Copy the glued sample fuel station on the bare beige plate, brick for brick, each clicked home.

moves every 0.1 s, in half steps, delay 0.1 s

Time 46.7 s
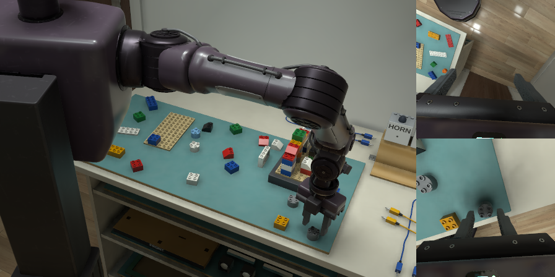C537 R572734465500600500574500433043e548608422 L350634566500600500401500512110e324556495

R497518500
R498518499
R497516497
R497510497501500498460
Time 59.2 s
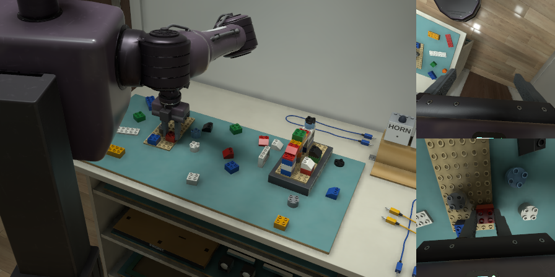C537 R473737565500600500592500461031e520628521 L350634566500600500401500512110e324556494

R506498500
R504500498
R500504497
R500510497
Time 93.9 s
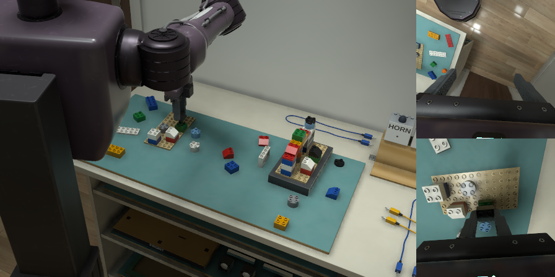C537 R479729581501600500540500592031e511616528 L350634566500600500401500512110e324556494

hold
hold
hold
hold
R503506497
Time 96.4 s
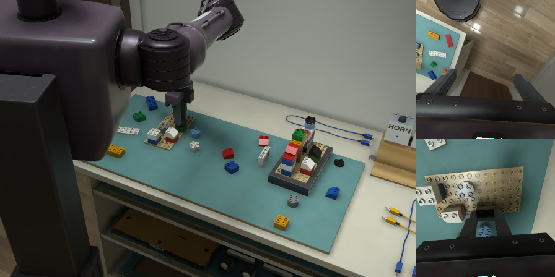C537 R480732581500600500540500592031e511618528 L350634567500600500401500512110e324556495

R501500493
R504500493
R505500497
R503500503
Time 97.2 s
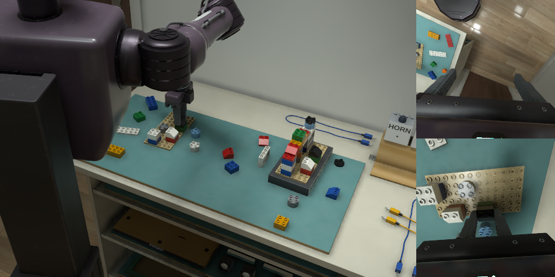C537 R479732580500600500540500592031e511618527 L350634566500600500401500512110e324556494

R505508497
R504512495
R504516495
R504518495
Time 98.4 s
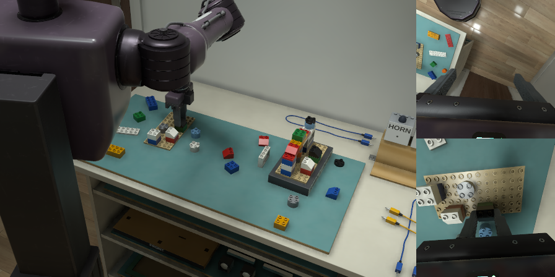C537 R480733580500600500540500592040e511619527 L350634567500600500401500512110e324556495

hold
hold
R500496497
R501480498
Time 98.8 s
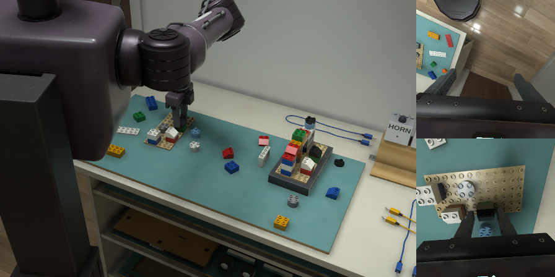C537 R480733580500600500540500592043e511619527 L350634566500600500401500512110e324556494

R503464497
R512456486
R522458471500504500500
R540472453500512500500
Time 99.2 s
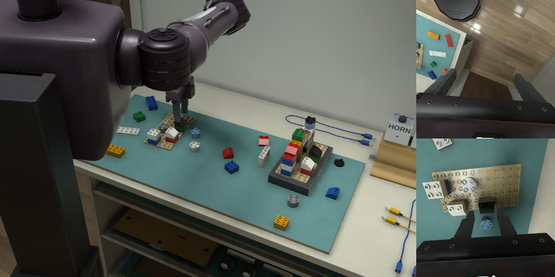C537 R482724578500600501541499591043e517613525 L350634566500600500401500512110e324556494

R556490434497520500500
R569502419499526502500
R578510408500530500500
R581512401500532500500e583512421
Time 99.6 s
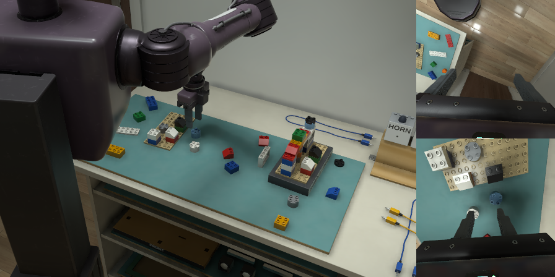C537 R496724561500600500557500582043e534611513 L350634566500600500401500512110e324556494

R581510401500532500500e577514413
R579510404500532500500e569518404
R575512409500530500500e558520400
R565516424498524499500
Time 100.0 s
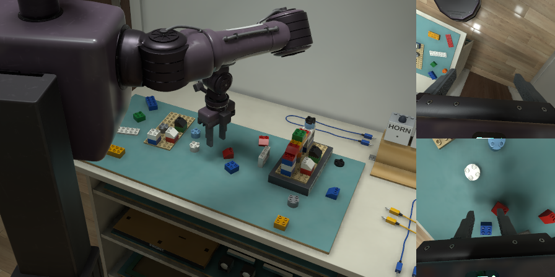C537 R513727540500600501575499566043e550615490 L350634566500600500401500512110e324556495

R549522442500516500500
R530528462500508500500
R517532477
R506520490
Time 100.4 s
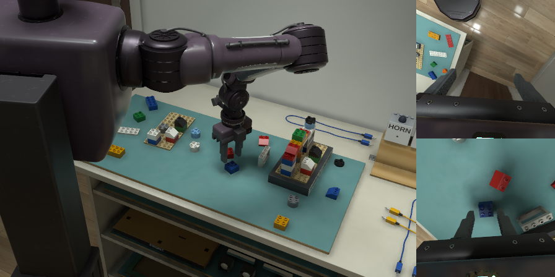C537 R521733531500600500580500560043e553617482 L350634566500600500401500512110e324556495

hold
hold
R500498497
R500500497
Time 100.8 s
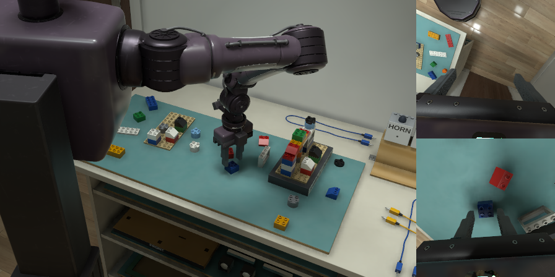C537 R521733531500600500580500560043e553617482 L350634566500600500401500512110e324556495

R501508498
R501516498
R500520500
R498518499
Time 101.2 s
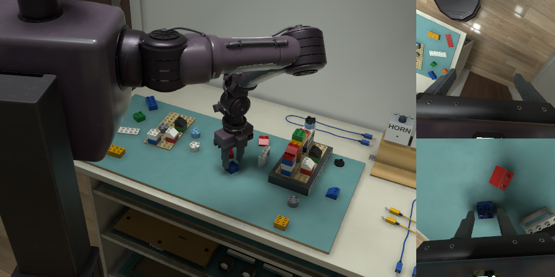C537 R522737531500600500580500560043e553618483 L350634566500600500401500512110e324556495

R498514496
R500510497500500500460
R501504498500500500460
R498500499500500500460
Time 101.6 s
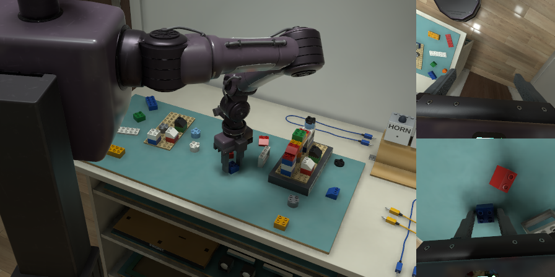C537 R522739531500600500580500560043e552619484 L350634566500600500401500512110e324556495

R498498499
R498498499500500500464
hold
R498496499
R496480499
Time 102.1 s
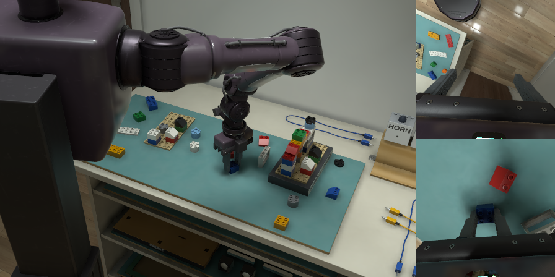C537 R521739531500600500580500560031e552619485 L350634566500600500401500512110e324556495

R490464502
R474460512500496500500
R453464521500492500500
R432468534500486500500
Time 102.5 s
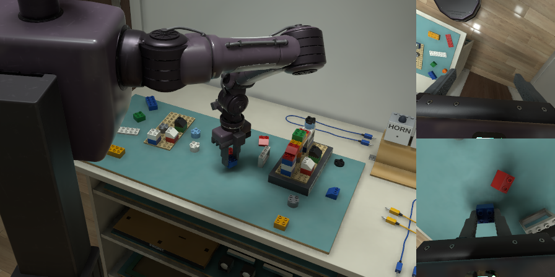C537 R517732533500600500579500562031e552617486 L350634566500600500401500512110e324556495

R414472543500478500500
R403474546500474500500
R398472550500474500500
R398472550500474500500
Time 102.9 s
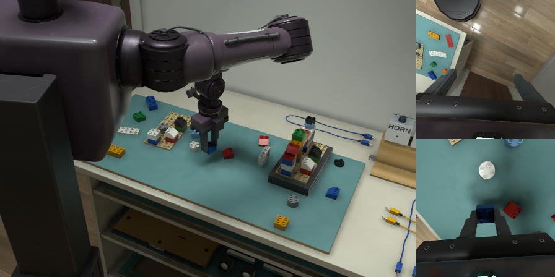C537 R501727541500600500569500572031e546617497 L350634566500600500401500512110e324556495

R398472550500474500500
R399474548500474500500
R402474548500474500500
R411480543500476500500e421492559
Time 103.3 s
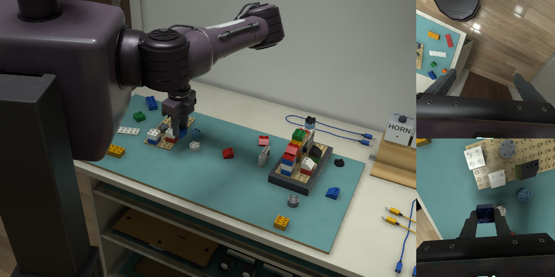C537 R476721554500600500551500586031e527617518 L350634566500600500401500512110e324556495

R425488536502480501500
R444504526502488501500
R463520519502494501500
R482530509
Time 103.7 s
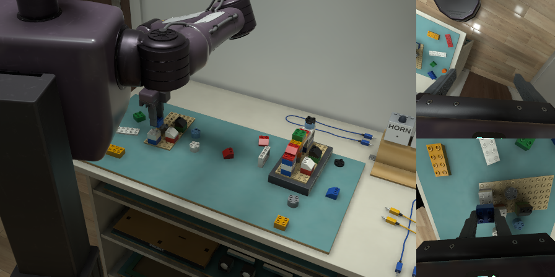C537 R461720562500600500540500592031e515618526 L350634566500600500401500512110e324556494

R497528500
R503516497
hold
hold
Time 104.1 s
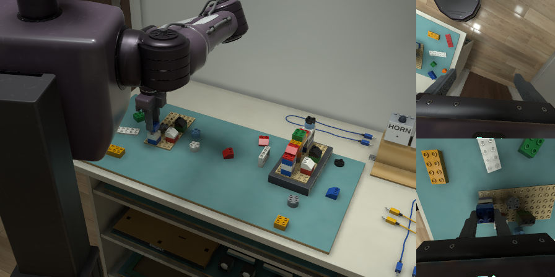C537 R459725563500600500540500592031e514620526 L350634566500600500401500512110e324556494

hold
R503508497
R504514495
R505510497500498500500
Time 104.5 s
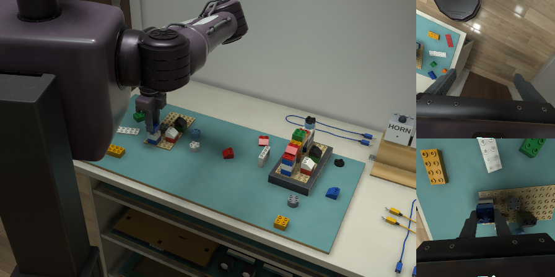C537 R459727562500600500540500592031e514621526 L350634566500600500401500512110e324556494

R507502501
R503500503
R497500500
R498500496
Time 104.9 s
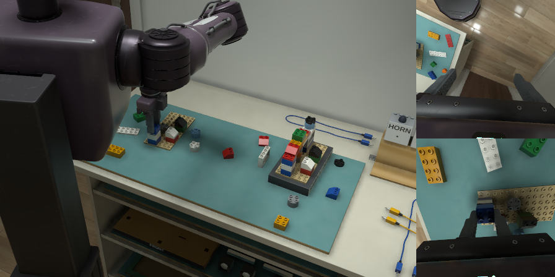C537 R460727563500600500539500592031e514621526 L350634566500600500401500512110e324556494

R502498494
R504500495
R503504497
R503510497
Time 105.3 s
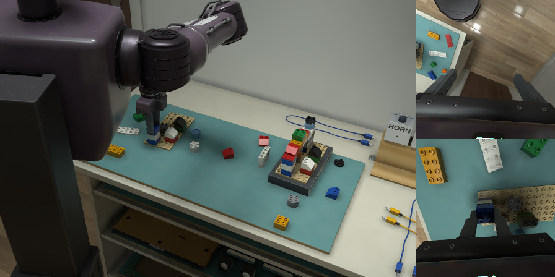C537 R460727562500600500539500592031e513621526 L350634566500600500401500512110e324556494

R503516497
R504516498
R504512498
hold
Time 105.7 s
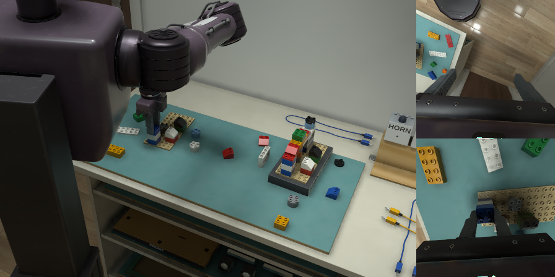C537 R460728562500600500539500592031e513622526 L350634566500600500401500512110e324556495

hold
R503506497500500500510
R501500498500500500512
R501498498
hold
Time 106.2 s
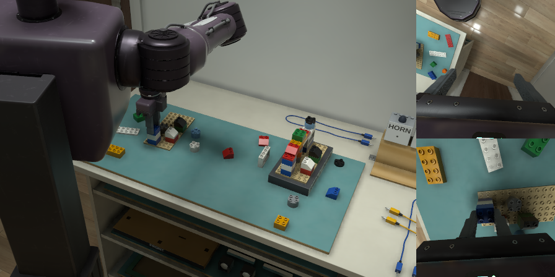C537 R460728563500600500539500592031e513622526 L350634566500600500401500512110e324556495

hold
R501496496
R501482496
R501468498
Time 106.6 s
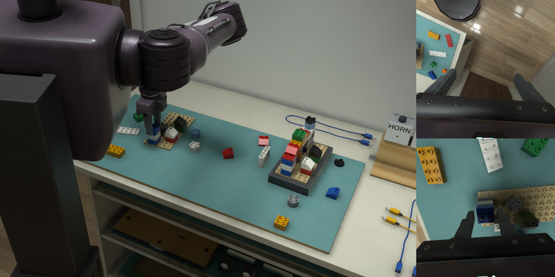C537 R460727562500600500539500592043e514621526 L350634566500600500401500512110e324556494

R503462500
R501466498
R501478498
hold
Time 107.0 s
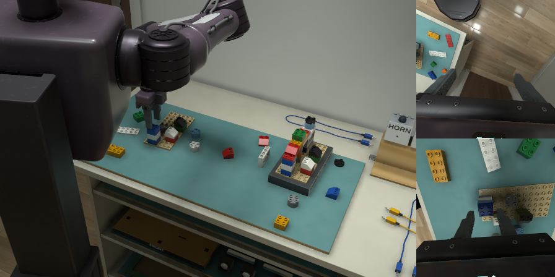C537 R460720563500600500539500592043e515617526 L350634566500600500401500512110e324556494

hold
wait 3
R501500496
hold
R503500497
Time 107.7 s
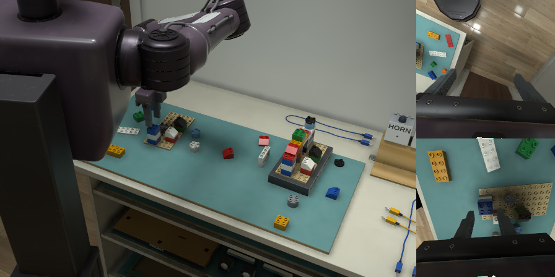C537 R460720562500600500539500592043e515617526 L350634566500600500401500512110e324556494

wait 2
B500500501
B506500506
B516500516
B527501527
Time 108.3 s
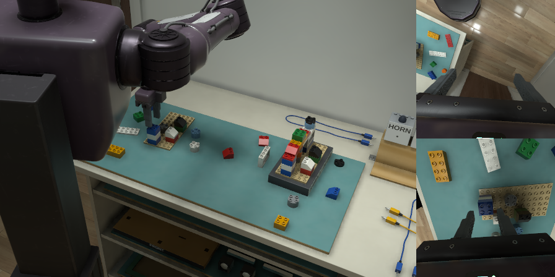C537 R459720564500600501537499593043e514617531 L349634566500600500401500511110e324556495

B534501535
B538501539
B538501538
B533501533
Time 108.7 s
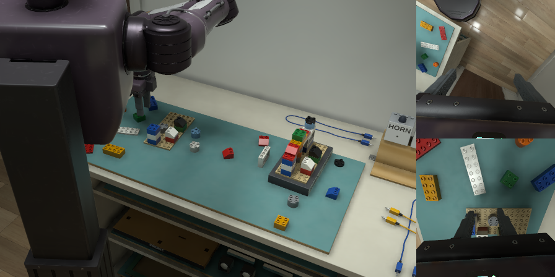C537 R447720583500600500527500596043e505618556 L337634574500600499400500500110e320556500

B524501525
B512501514
hold
hold
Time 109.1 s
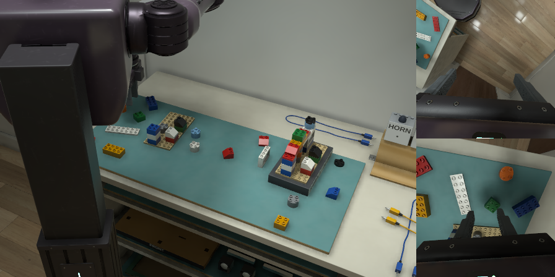C537 R439720593500600500521500598043e501617566 L330634577500600500400500494110e318556500

hold
hold
hold
hold
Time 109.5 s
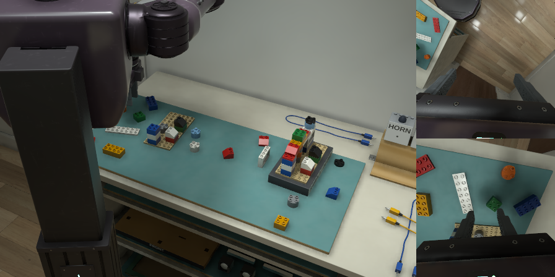C537 R439720592500600500521500598043e500617566 L331634576500600500400500494110e318556501

hold
hold
hold
hold
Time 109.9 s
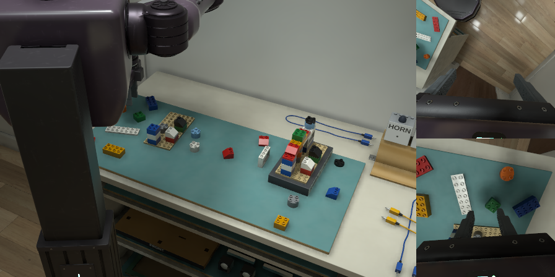C537 R439720592500600500521500598043e500617566 L330634576500600500400500494110e318556501

R505486506500504500500
R509474514500508500500
R513482523500522500500
R517498527500536500500
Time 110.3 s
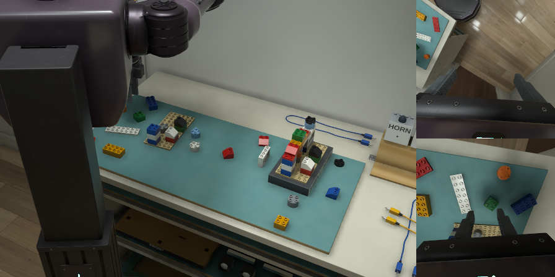C537 R440717595500600500526500597043e501616566 L330634576500600500400500494110e318556501

R521510532500546500500
R523516538500552500500
R525522544500558500500
R528526550501564502500
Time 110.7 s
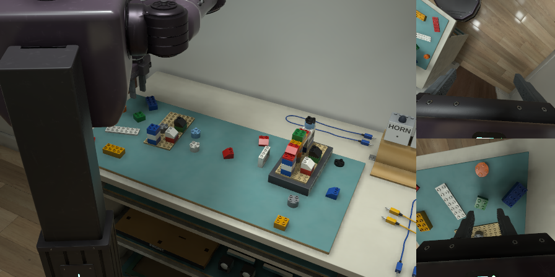C537 R444719603500600500559500581043e501620566 L330634576500600500400500494110e318556501

R526528548501564502500
R525528544502560499500
R523528538502552499500
R518530532500542500500
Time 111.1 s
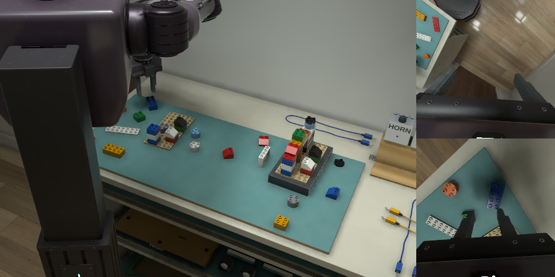C537 R450726613500600500589500545043e497626566 L330634576500600500400500494110e318556501

R513534523501524502500
R509536514503508500500
R507522505502502499500
hold
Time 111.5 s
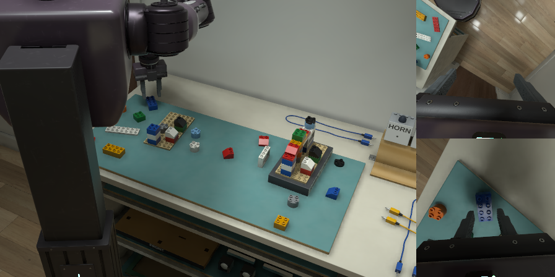C537 R452734618500600500595500530043e493631566 L330634576500600500400500494110e318556501

R502498496
hold
hold
R499502496
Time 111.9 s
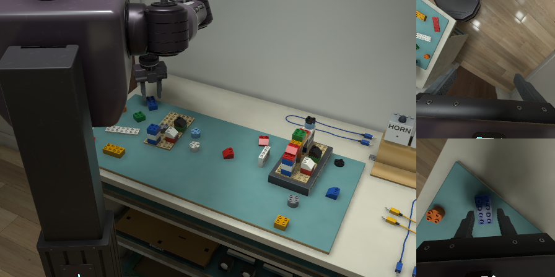C537 R452734618500600500595500530043e493631565 L330634576500600500400500494110e318556501

R498508494
R499510496
R500510497
R500512497
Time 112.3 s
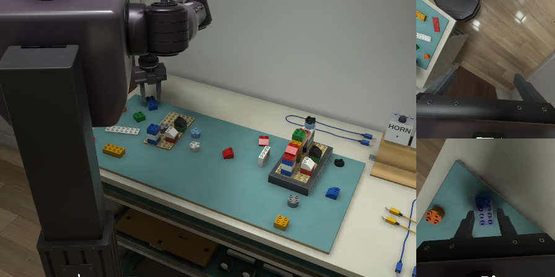C537 R452736618500600500595500530043e492632565 L330634576500600500400500494110e318556501

R500516497
R503514497
R503510497500498500460
R503504497500498500460
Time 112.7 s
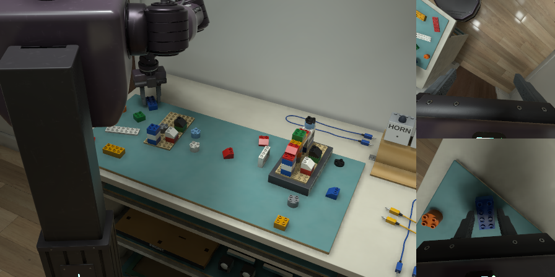C537 R452739618500600500595500530043e490634565 L330634576500600500400500494110e318556501

R502500496500500500460
R500498497501500502461
hold
hold
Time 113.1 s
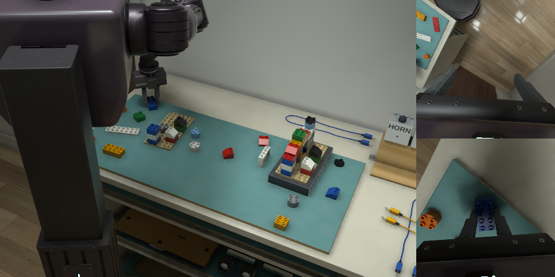C537 R451739618500600500595500531031e490634565 L330634576500600500400500494110e318556501

R503494497
R506478495
R511462488500504500500
R526460471500520500500
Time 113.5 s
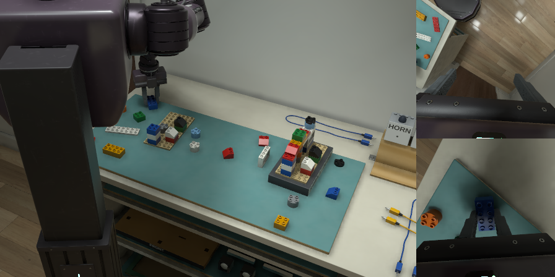C537 R452736618500600501595500531031e494631565 L330634576500600500400500494110e318556501

R541464456500538500500
R557472443498552501500
R563478435498560501500
R562486437499560498500
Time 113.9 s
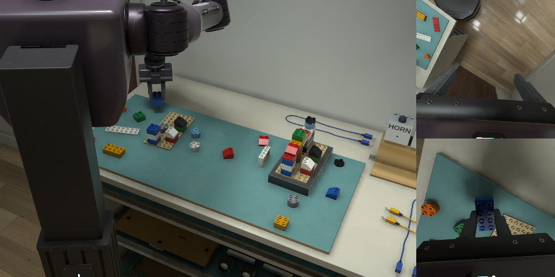C537 R460730610500600501600500505031e508630561 L330634576500600500400500494110e318556501

R554494443499554498500e560496466
R542506453500540500500
R531518465500526500500
R518528480498514501500
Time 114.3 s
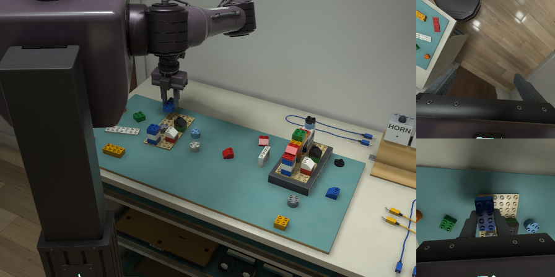C537 R471729597500600501594500467031e523629553 L331634576500600500400500494110e318556501

R506532492
R502520499
hold
R500498497
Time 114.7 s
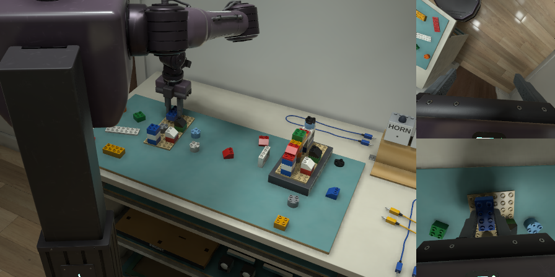C537 R474735595499600500592501461031e524632551 L331634576500600500400500494110e318556501

hold
hold
hold
hold
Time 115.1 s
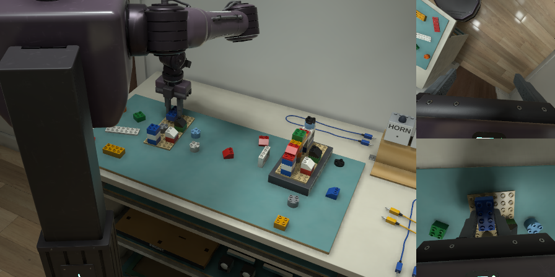C537 R474735595499600500592501461031e524632551 L331634576500600500400500494110e318556501

R500498500
hold
R499498498
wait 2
R502508499
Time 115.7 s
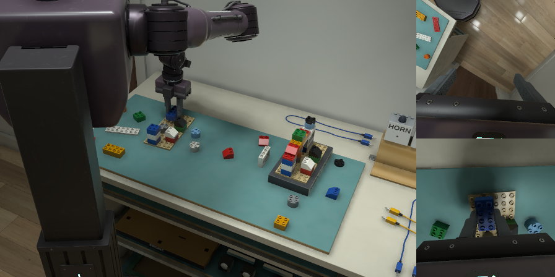C537 R473735595499600500592501461031e524632551 L331634576500600500400500494110e318556501

R503516500502498499500
R501512502
R497504503500500500500
R497500500
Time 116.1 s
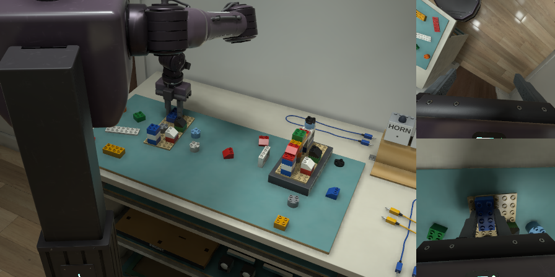C537 R473737596500600500592500462031e523633552 L331634576500600500400500494110e318556501

R498500494
R502498496
R504498499
R503500500
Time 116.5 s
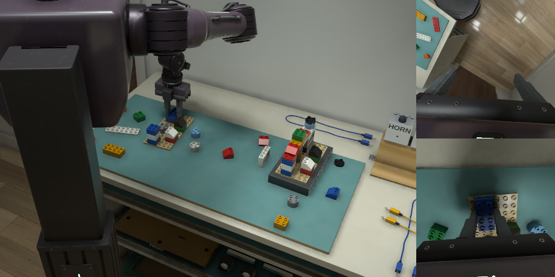C537 R473737596500600500592500461031e523633552 L331634576500600500400500494110e318556501

R502504499
R500510497
R500516497
R502520496
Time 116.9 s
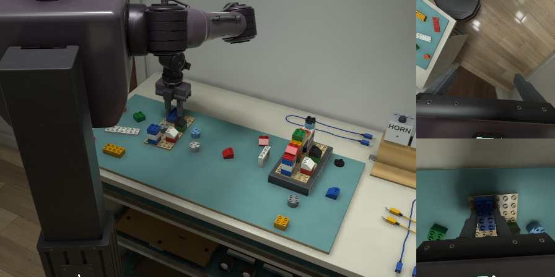C537 R473737596500600500592500461031e523633552 L330634576500600500400500494110e318556501

R502524496
hold
hold
R500508497500500500510
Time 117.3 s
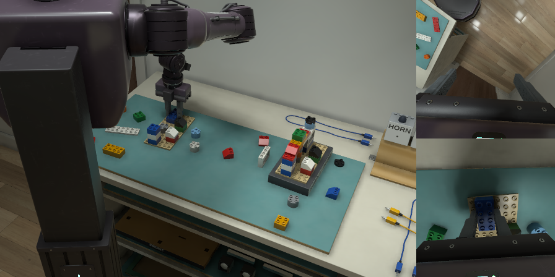C537 R473738596500600500592500461031e522634552 L330634576500600500400500494110e318556501

R500500497500500500512
R500498497
hold
hold
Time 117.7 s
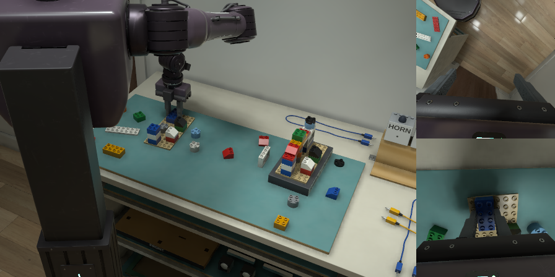C537 R473738596500600500592500461042e523634552 L331634576500600500400500494110e318556501

R499498496
hold
R500496497
R502482499
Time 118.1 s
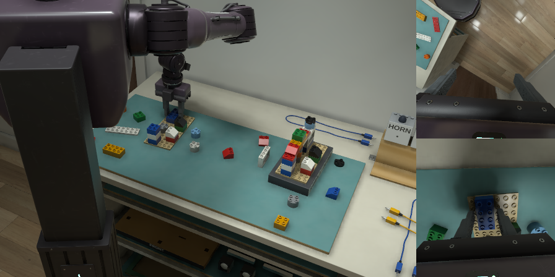C537 R473738596500600500592500461043e523634552 L331634576500600500400500494110e318556501

R498464501
R488454502
R474454506500498500500
R449468513500494500500
